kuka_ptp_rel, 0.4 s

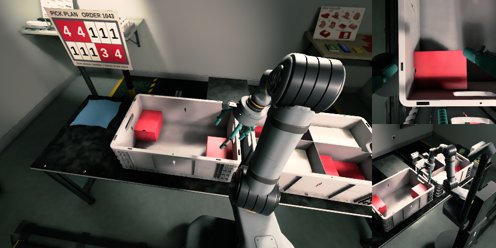R joints -13 21 11 122 5 64 6, 485 90 284, -3 33 -94, 73 65 20, 128. Torso joints 740. Base. Head 10 49. Camera 17 182 871, 65 12 -75, 17 -98 0

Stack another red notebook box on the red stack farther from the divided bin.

PTP_REL {A1 0.51, A2 3.01, A3 -0.66, A4 2.25, A5 3.61, A6 -0.90, A7 5.80}
